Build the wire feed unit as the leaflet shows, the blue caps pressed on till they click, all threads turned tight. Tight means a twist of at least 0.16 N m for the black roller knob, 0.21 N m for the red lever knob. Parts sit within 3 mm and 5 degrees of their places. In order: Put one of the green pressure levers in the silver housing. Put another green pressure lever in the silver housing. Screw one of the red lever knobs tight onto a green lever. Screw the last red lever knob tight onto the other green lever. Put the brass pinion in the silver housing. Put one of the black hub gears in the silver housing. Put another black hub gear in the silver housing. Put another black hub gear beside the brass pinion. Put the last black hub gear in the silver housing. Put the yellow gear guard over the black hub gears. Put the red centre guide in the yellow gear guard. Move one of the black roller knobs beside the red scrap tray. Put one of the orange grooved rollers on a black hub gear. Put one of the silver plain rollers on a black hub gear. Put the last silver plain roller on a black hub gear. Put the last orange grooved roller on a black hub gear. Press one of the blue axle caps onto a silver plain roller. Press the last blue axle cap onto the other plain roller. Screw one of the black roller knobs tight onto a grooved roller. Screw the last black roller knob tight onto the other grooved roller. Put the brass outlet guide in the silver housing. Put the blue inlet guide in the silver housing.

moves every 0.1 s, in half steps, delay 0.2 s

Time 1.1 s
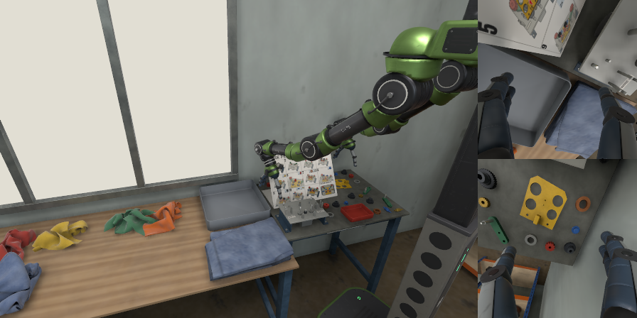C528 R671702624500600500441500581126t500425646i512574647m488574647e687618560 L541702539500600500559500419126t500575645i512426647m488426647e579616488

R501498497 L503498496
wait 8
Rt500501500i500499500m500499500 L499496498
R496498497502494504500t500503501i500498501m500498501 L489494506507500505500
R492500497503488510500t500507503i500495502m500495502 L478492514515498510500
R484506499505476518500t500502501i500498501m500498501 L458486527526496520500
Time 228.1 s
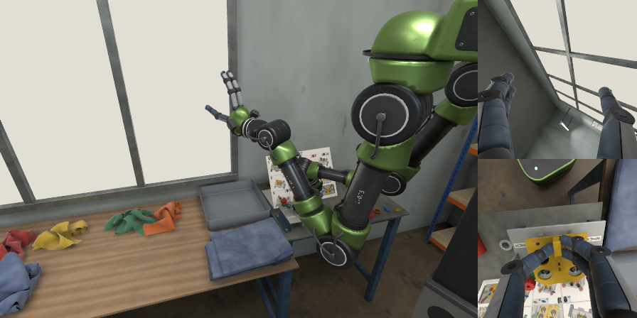C528 R586704505498600500404498473007t500488644i512511646m488511646e640632452 L483553452441438553454579541126t500575645i512426647m488426647e568637376

R503500501499500503500
R504500503497502506500
R504502503
R504502503t500515494i500483492m500484493
R503506501
R502510499
R502514499
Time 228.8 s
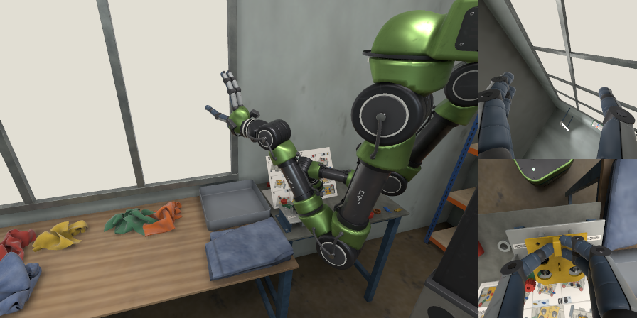C528 R586704505495600498404495473007t500487645i512511646m488511646e641633452 L483553452441438553454579541126t500575645i512426647m488426647e568637376

R502514499
R502514499
R502514499
R502514499
R504514498
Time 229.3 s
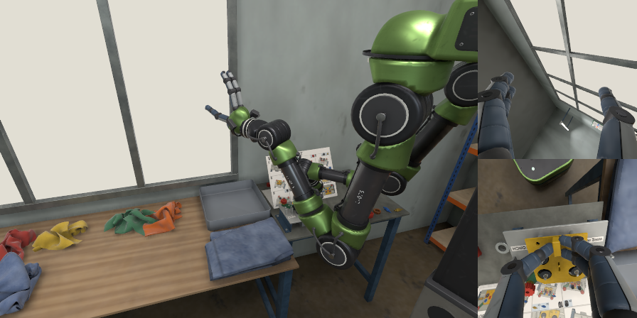C528 R586707506495600498404495473007t500487645i512511646m488511646e640632452 L483553452441438553454579541126t500575645i512426647m488426647e568637376

R504512498
hold
hold
hold
R504502498t500512495i500488495m500489495
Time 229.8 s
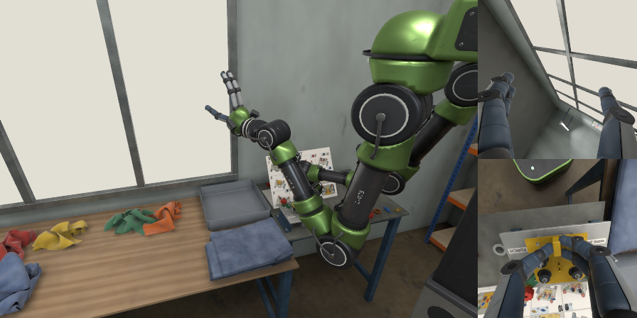C528 R586709505495600498404495473007t500487645i512511646m488511646e640632453 L483553452441438553454579541126t500575645i512426647m488426647e568637376

R504502498500502500500t500504499i500496499m500496499
R504502498500500500500t500499500i500501500m500501500
R504496500t500498500i500502500m500502500
R504476500t500496500i500503500m500503500
R509448500501498502500t500500499i500499500m500499500
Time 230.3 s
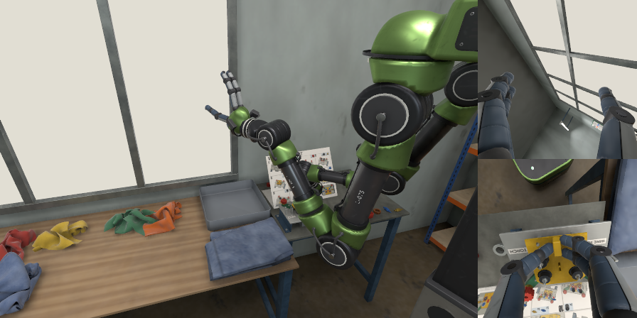C528 R586709505495600498404495474010t500486645i512513647m488513647e640632453 L483553452441438553454579541126t500575645i512426647m488426647e568637376

R529414507503492505500t500496500i500504499m500504499
R557390513503486510500
R592384524504480507500t500495501i500505500m500505500
R620388532503478505500i500504500m500504500
R639396538502480499500t500497500
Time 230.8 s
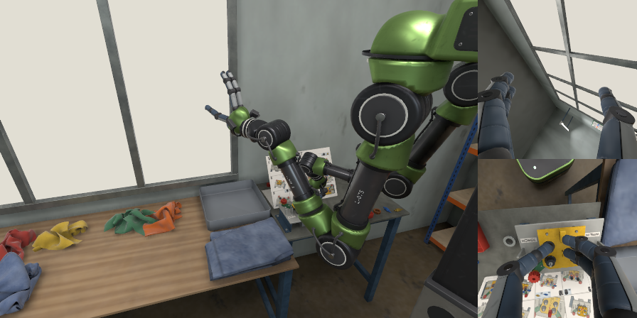C528 R593694507492600499406492468019t500481645i512517646m488517646e648635448 L483553452442438553454579541126t500575645i512426647m488426647e568637376

R648400542500482496500i500503500m500503500
R649404544499484489500t500498500
R649404544497484486500t500498500i500502500m500502500
R651406543496486484500
R651404543493488483500t500498500i500502500m500502500
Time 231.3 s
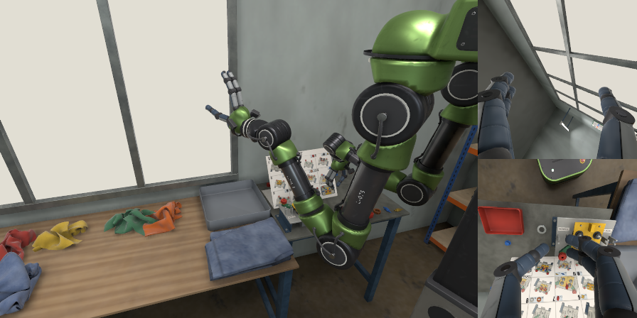C528 R621674515494600498410494456026t500478645i512521646m488521646e659637441 L483553452442438553454579541126t500575645i512426647m488426647e568637376

R651406543492490484500
R651404543490490485500t500498500i500502500m500502500
R652404544489490488500t500499500
R652404544487490489500t500499500i500502500
R648408542490490489500t500499500m500501500
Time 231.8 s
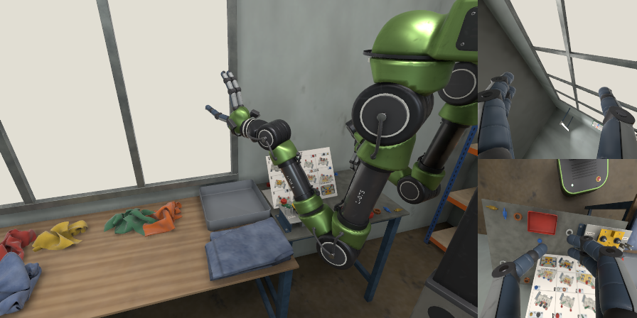C528 R650656522503600491414498449031t500475645i512523646m488523646e661637445 L483553452442438553454579541126t500575645i512426647m488426647e568637376

R642412538493488490500
R623424533496488493500
R600438527497490495500
R570454517497492495500
R547468512
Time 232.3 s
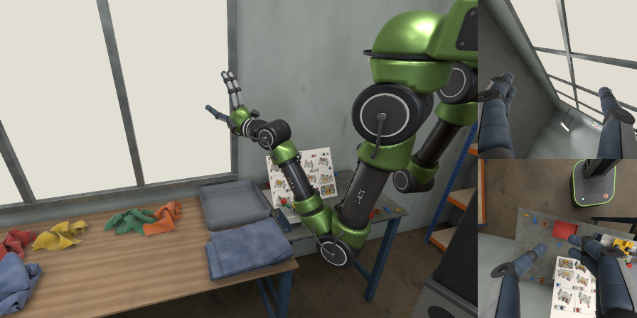C528 R676640529508599486418499443033t500474645i512525646m488524646e663635457 L483553452442438553454579541126t500575645i512426647m488426647e568637376

R525482505
hold
R506496499
hold
hold
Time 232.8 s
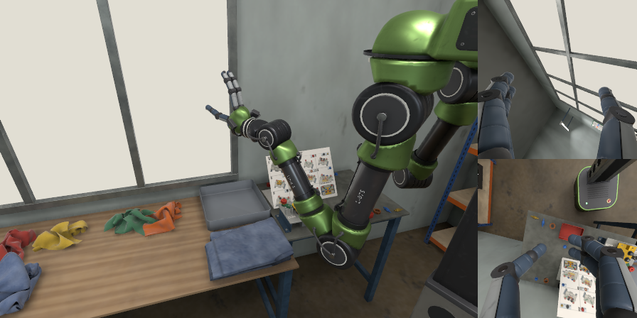C528 R682636531510598485419500442033t500474645i512525646m488524646e664634460 L483553452442438553454579541126t500575645i512426647m488426647e568637376

R501498497
hold
hold
R498498496
hold
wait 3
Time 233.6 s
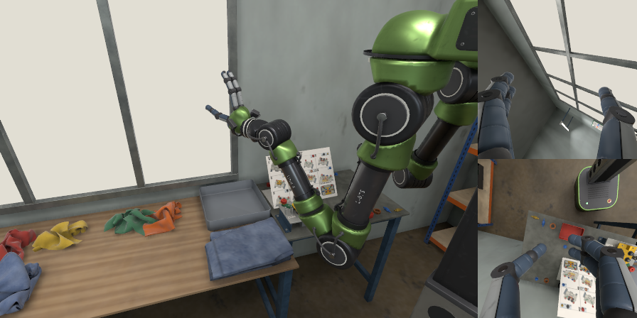C528 R682636530510598486419500442033t500474645i512525646m488524646e664634460 L483553452442438553454579541126t500575645i512426647m488426647e568637376

B500502500
B502509500
B504520500
B505531500
B507540500
B508548500
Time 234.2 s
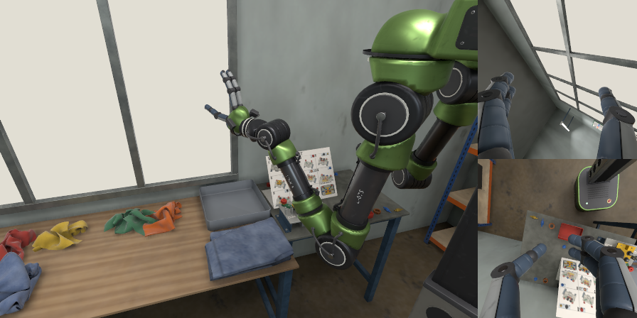C528 R679636529510598485419499442033t500474645i512525646m488524646e657634457 L481552451442438553454579541126t500575645i512426647m488426647e562637373

B510556499
B511562499
B512566499
B511567500
B511568500
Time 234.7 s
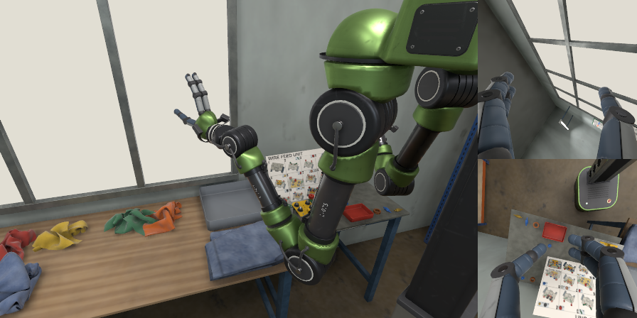C528 R653636516510598486419500442033t500474645i512525646m488524646e631634444 L454553438442438553454579541126t500575645i512426647m488426647e535637360

B512568500
B512566499
B511561499
B509555500
R504502500 B508547500
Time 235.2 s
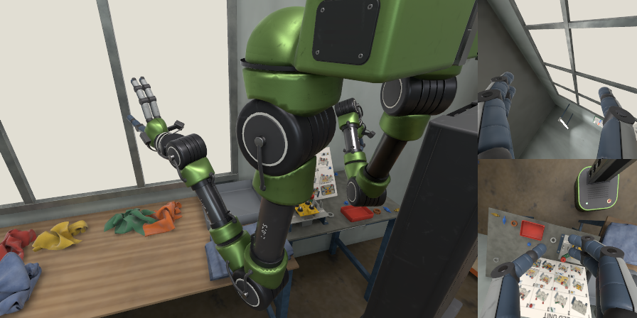C528 R621636500510598486419500442033t500474645i512525646m488524646e600634428 L422553422442438553454579541126t500575645i512426647m488426647e504637345

B507539500
B505529500
B503519500
B502509500
B504504500
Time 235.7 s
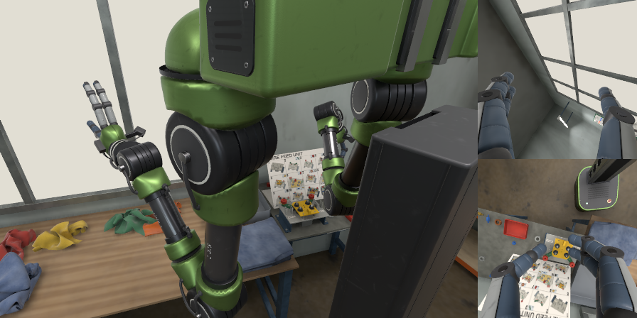C528 R601635490511598486419500442033t500474645i512525646m488524646e583634420 L402553412442438553455579541126t500575645i512426647m488426647e487637336

B510505500
B519509500
B528513500
B535518500
B542522500
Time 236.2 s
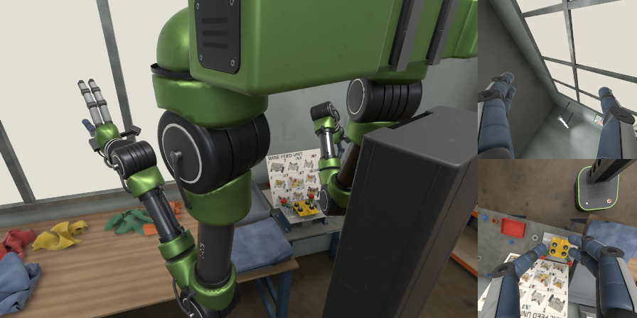C528 R598636493510599486419499442033t500474645i512525646m488524646e575634424 L399552415442438553454578541126t500575645i512426647m488426647e479637340

B548524500
B553526500
B556528500
B559529500
B560530500
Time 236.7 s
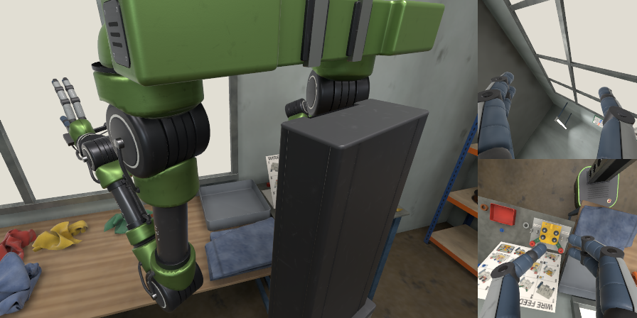C528 R572636505510598486419500442033t500474645i512525646m488524646e550634436 L373553427442438553454579541126t500575645i512426647m488426647e454637353

B560530500
B559530500
B557529501
B554527501
B549524500
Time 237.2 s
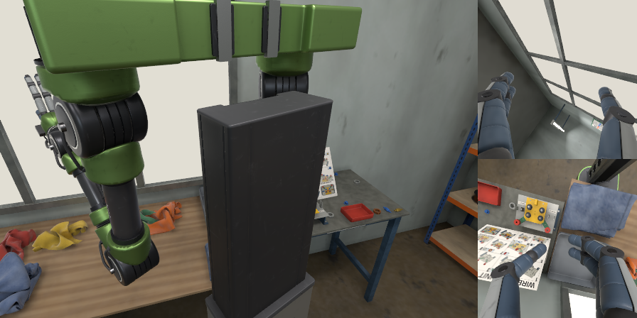C528 R541636521510598485419500442033t500474645i512525646m488524646e520634452 L342553444442438553454579541126t500575645i512426647m488426647e424637369

B543521500
B536519500
B529515500
B521511500
B512506500
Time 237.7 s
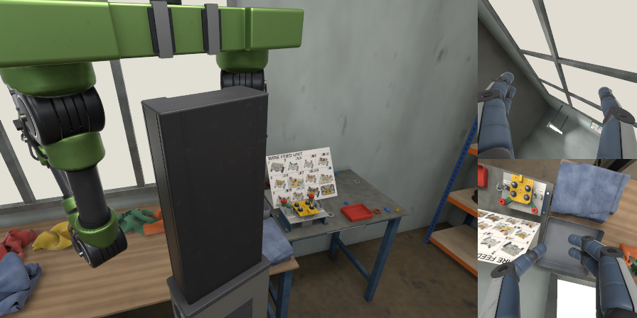C528 R518636533510598485419500442033t500474645i512525646m488524646e499634463 L319553456442439553454579541126t500575645i512426647m488426647e403637379

hold
hold
hold
R502502499 L502502499
R496510502e499510503 L496512502e497510504
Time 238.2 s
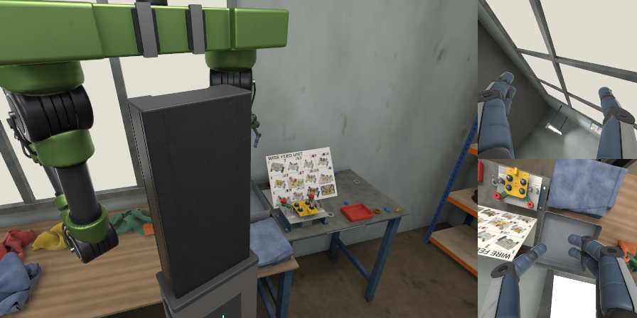C528 R514636535510598486419500442033t500474645i512525646m488524646e496634465 L315553457442438553454579541126t500575645i512426647m488426647e400637381

R494520501e499520503 L494524501e496520502
R497532499e499534503 L496534500e498534501
R501540497e500544500 L500542496e498544501
R504552495e501552497 L503552494e502552499
R504562495e500558496 L504562495e506556495
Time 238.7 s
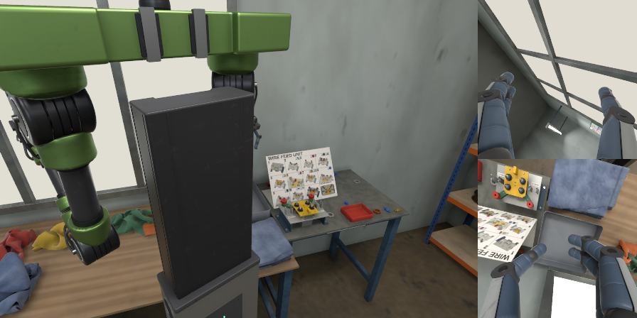C528 R514639535510598485419500442033t500474645i512525646m488524646e496638465 L315557458442438553454579541126t500575645i512426647m488426647e400641381

R503568496e499558494 L503566496e508558494
R499564498e500558496 L501564497e504556495
R499560498e499556498 L499560498e502556499
R499556498e500556500 L499558498e500556500
R501552497e499556503 L501554497e498556501
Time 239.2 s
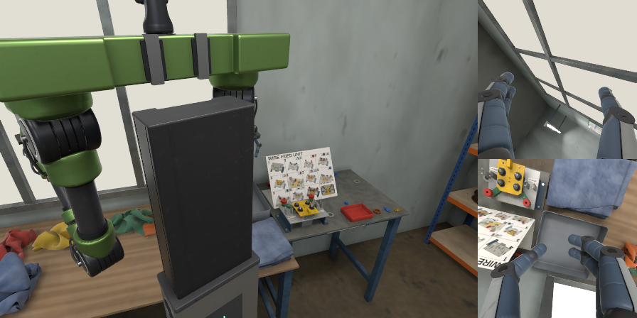C528 R515652535510598486419500442033t500474645i512525646m488524646e496649464 L315569457442438553454579541126t500575645i512426647m488426647e401652380

R501554497e500556500 L503554496e498556501
R501552497e499556503 L503552496e496556502
R501556497e500556500 L501554497e498556501
R501554497e500556500 L501554497e498556501
R501554497e499556503 L501554497e498556501
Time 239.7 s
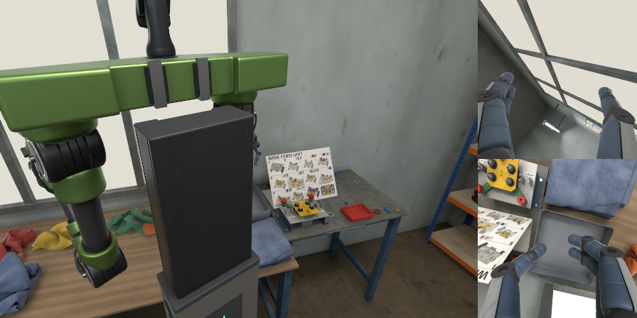C528 R514663535510598486419500442033t500474645i512525646m488524646e496660464 L315580457442438553454579541126t500575645i512426647m488426647e401663380

R501554497e498556501 L500556496e498556501
R501554497e499556503 L500554496e498556501
R501556497e500556500 L500556496e500556500
R499554498e499556503 L501554497e498556501
R499554498e499556503 L501554497e498556501
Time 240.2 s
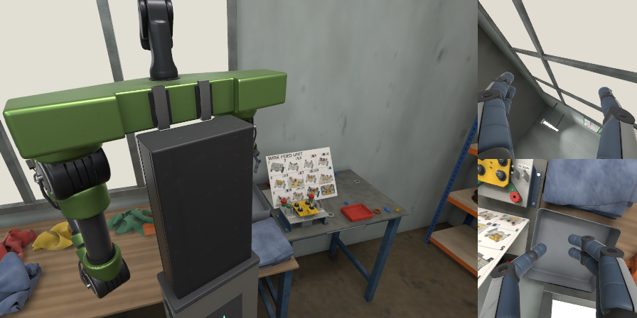C528 R514674535510598485419500442033t500474645i512525646m488524646e496672464 L315591457442438553454579541126t500575645i512426647m488426647e401674380

R499554498e499556503 L501554497e498556501
R501554497e501556502 L501554497e498556501
R501556497e500556500 L501556497e500556500
R501556497e500556500 L501556497e500556500
R501554497e500556500 L501554497e498556501
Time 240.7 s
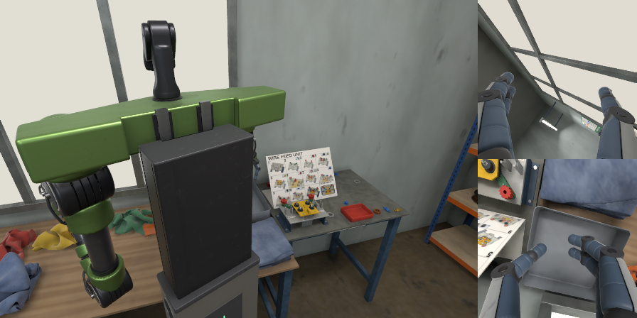C528 R514685535510598485419500442033t500474645i512525646m488524646e496683464 L315602457442438553454579541126t500575645i512426647m488426647e401685380

R501552497e499556503 L501554497e498556501
R501554497e499556503 L501554497e498556501
R502552499e500556504 L501552497e497556504
R502546499e499554507 L501544497e490556507
R502534499e500546509 L501534497e489548508
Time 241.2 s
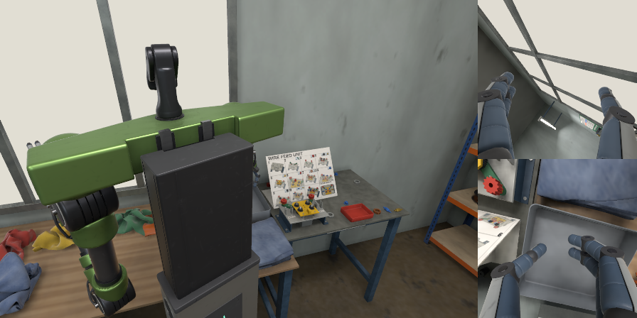C528 R514696535510598486419500442033t500474645i512525646m488524646e496694464 L315613457442438553454579541126t500575645i512426647m488426647e401697380

R501522497e499532507 L501522497e492532506
hold
hold
hold
hold
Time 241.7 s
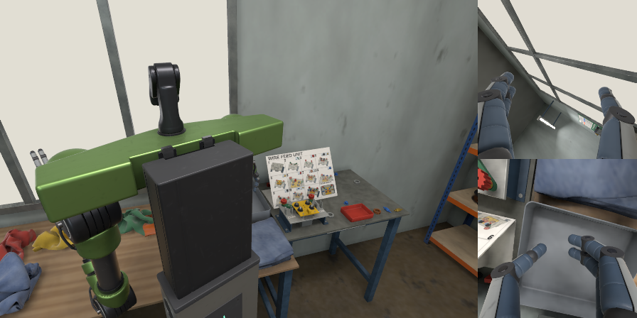C528 R514702535510598486419500442033t500474645i512525646m488524646e496700465 L315619457442438553454579541126t500575645i512426647m488426647e400703381

hold
hold
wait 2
R500502521504502500500
R499506546506506499500
R499512580512510498500
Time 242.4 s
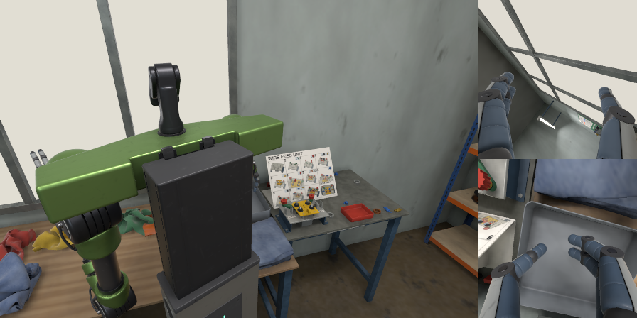C528 R514702536510598486418500442033t500474645i512525646m488524646e496700465 L315619457442438553454579541126t500575645i512426647m488426647e400703381

R498518603515514499500
R499520618519516497500
R498520625520516499500
R498520625520516496500
R499520627520516496500
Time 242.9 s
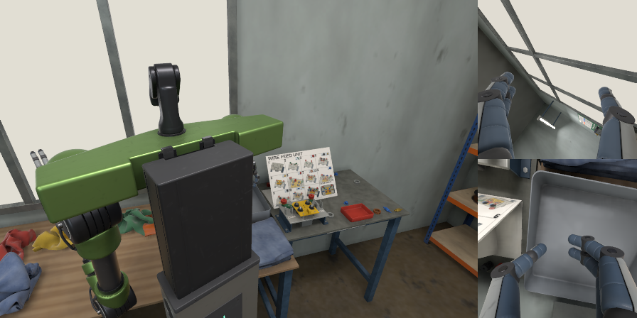C528 R515706555511599494414506450033t500474645i512525646m488524646e495696476 L315619457442438553454579541126t500575645i512426647m488426647e400703381

R502520625520514496500
R509520624521508498500
R523524621523498497500
R538526616524488499500
R557528604521482498500
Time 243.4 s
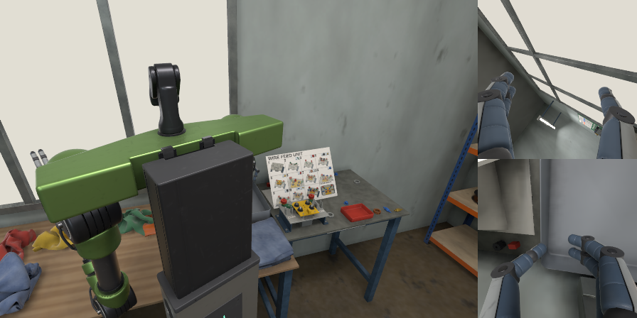C528 R517710581514599505410515458033t500474645i512525646m488524646e495689490 L315619457442438553454579541126t500575645i512426647m488426647e400703381

R571528589518480500500
R582526570511488499500
R585526555505500497500
R581522539498512496500
R576518528495520496500
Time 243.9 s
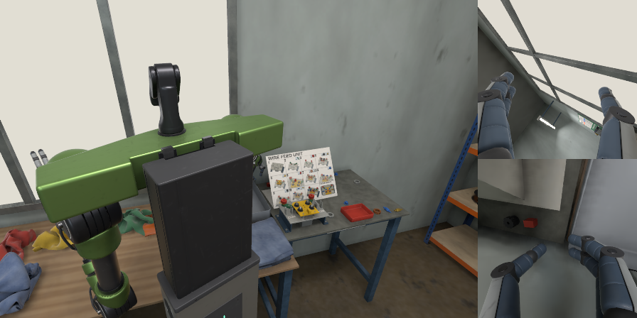C528 R530716598514598516415520452033t500474645i512525646m488524646e501684497 L316619457442438553454579541126t500575645i512426647m488426647e400703381

R566514518492524497500
R556512511492524497500
R541508505492520497500
R529504503495514498500
R516500501
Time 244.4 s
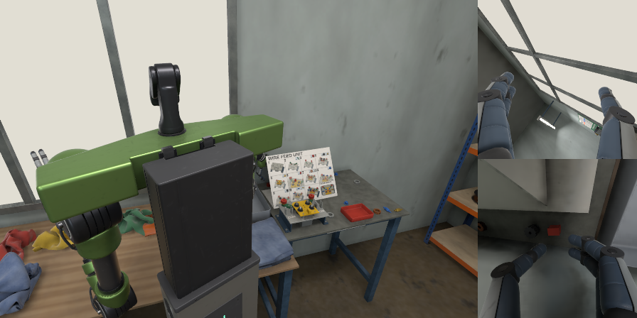C528 R543720602517598508409519463033t500474645i512525646m488524646e506676506 L316619457442438553454579541126t500575645i512426647m488426647e400703381

hold
hold
hold
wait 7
R502518495500496500500
R504536491499492503500
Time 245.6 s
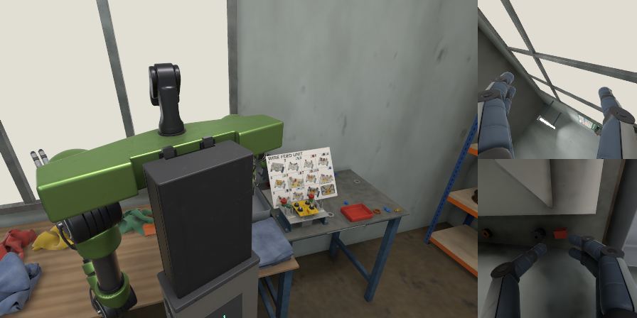C528 R545720603518598507408519466033t500474645i512525646m488524646e506674508 L316619457442438553454579541126t500575645i512426647m488426647e400703381

R504552491
R503552494499494503500
R500544496
R500532496t500504500i500496500m500496500
Rt500511500i500489500m500489500
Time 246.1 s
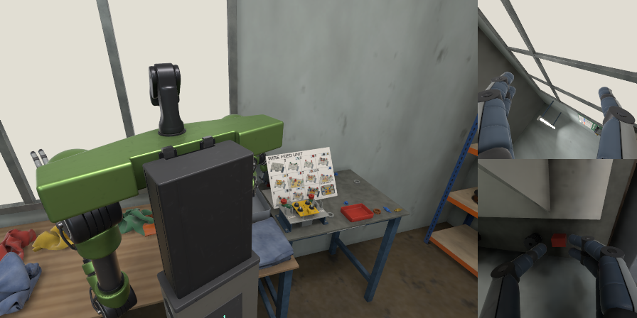C528 R546729602516598506409517462033t500474645i512525646m488524646e507675506 L316619457442438553454579541126t500575645i512426647m488426647e400703381

R501508497500502500500t500503499i500498500m500498500
Rt500502500i500498500m500498500
R499498498500500500500t500503499i500498499m500498499
R499498498t500508498i500494498m500494498
R499496498502500499500t500511497i500492498m500491498
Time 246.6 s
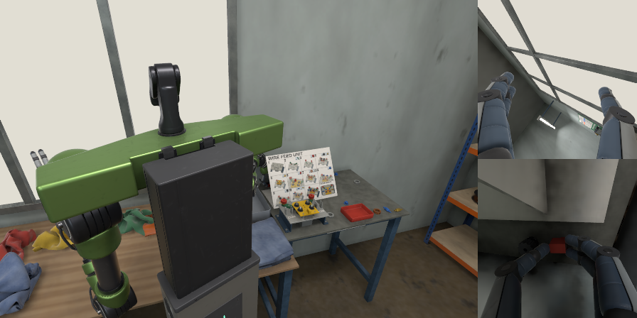C528 R546731602516598506409517463023t500480645i512520646m488519646e507675506 L315619457442438553454579541126t500575645i512426647m488426647e400703381

Ri500492498m500491498
R498498496500500500500t500509497i500492498
Rm500491497
hold
R501498497
hold
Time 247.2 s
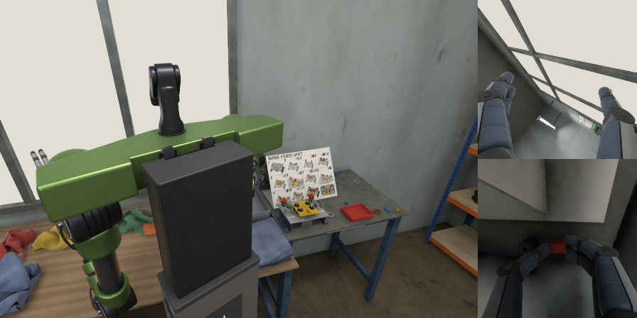C528 R546731602516598506409517463019t500482645i512518646m488518646e507675506 L316619457442438553454579541126t500575645i512426647m488426647e400703381

hold
R496478497504500500500
R487458498509500500500
R471442497519500501500
R454434495528502501500
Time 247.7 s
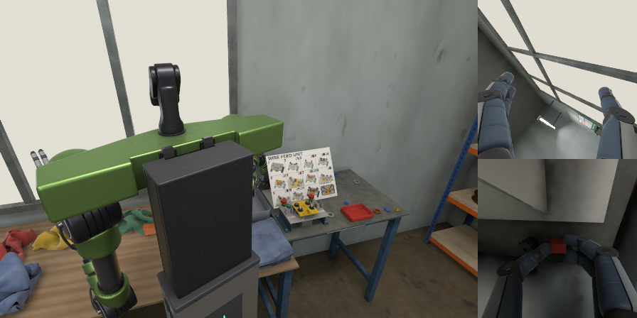C528 R546730602516598507409518463019t500482645i512518646m488518646e507676505 L316619457442438553454579541126t500575645i512426647m488426647e400703381

R434432490538504503500
R417430480540508504500
R405434462531512507500
R401438441518518509500
R404444420500522513500
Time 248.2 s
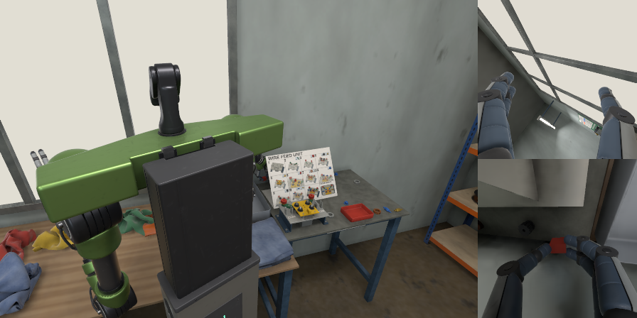C528 R535717601516595527408524469019t500482645i512518646m488518646e501685495 L315619457442438553454579541126t500575645i512426647m488426647e400703381

R404450403486524516500
R408454393477528521500
R413460385476534524500
R429466381493542526500
R450474379515552528500
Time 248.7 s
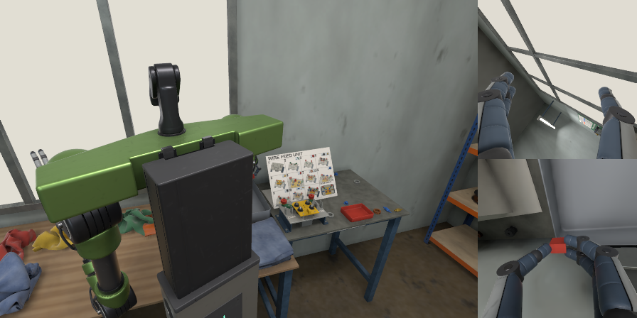C528 R515707585511597524402515484019t500483645i512518646m488518646e494689489 L315619457442438553454579541126t500575645i512426647m488426647e400703381

R476486386542562532500
R502496395561570538500
R515502408571578544500
R522506416572582551500
R522506425565586556500
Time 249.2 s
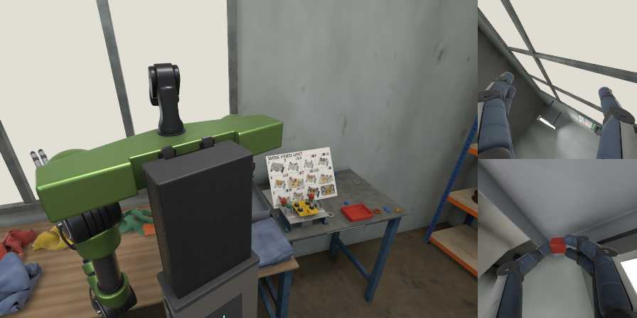C528 R507704564502591542403492522019t500483645i512518646m488518646e494699469 L315619457442438553454579541126t500575645i512426647m488426647e400703381

R519506429561588561500
R521504433555592562500
R521504433550594562500
R526502437544598563500
R532500440540600563500
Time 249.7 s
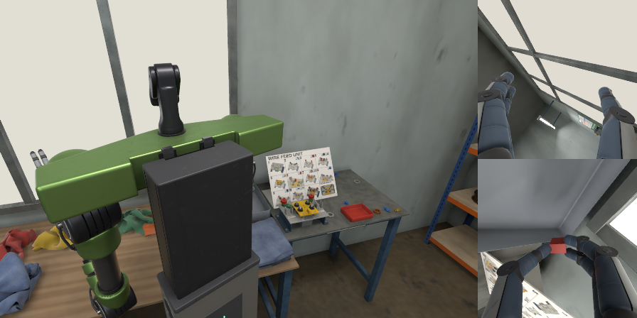C528 R510704551509565575441443556019t500483645i512518646m488518646e496703443 L315619457442438553454579541126t500575645i512426647m488426647e400703381

R542496446536600565500
R551492451533600566500
R555488455529598568500
R560486459526598570500
R563486460525596573500
